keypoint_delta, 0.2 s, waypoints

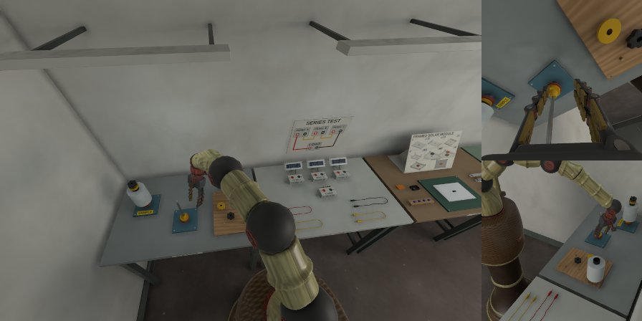R -270 962 577, -18 94 -29, 86 0 -51, 55. Camera 1103, 0 73 69, 100 0 0

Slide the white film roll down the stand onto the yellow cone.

R541475517510506514510505514
